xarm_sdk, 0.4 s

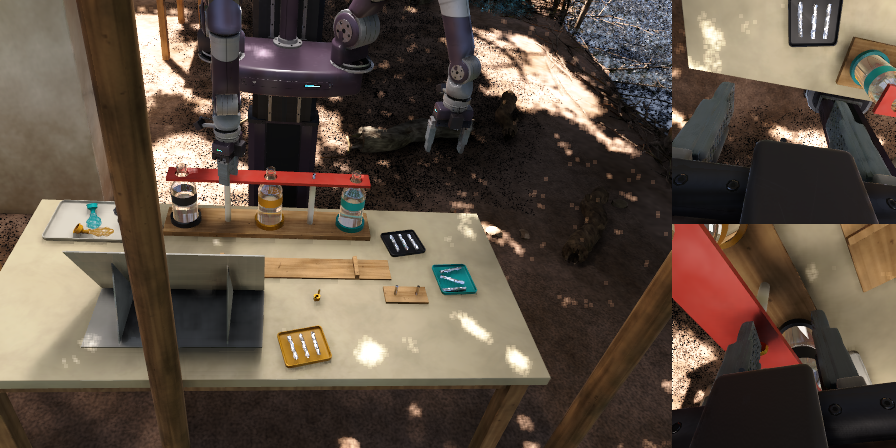R 320 -154 211, 0 0 -100, 94 -33 0, 46. L 324 434 338, 0 0 -100, 1 -100 0, 82. Base. Camera 1591 -37 1071, -77 12 -62, 8 99 10
right.set_servo_cartesian([320.3, -154.1, 210.6, -180.0, 0.0, 70.9])
right.set_gripper_position(419)
left.set_servo_cartesian([323.7, 434.2, 337.8, 179.8, 0.1, 0.7])
left.set_gripper_position(745)
base.move(0.0, 0.0, 0.0)

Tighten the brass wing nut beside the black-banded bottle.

right.set_servo_cartesian([316.8, -186.9, 209.3, -180.2, 0.1, 84.3])
right.set_gripper_position(415)
left.set_servo_cartesian([324.4, 433.8, 337.9, 179.8, 0.1, 0.7])
base.move(0.1, 0.0, 0.0)
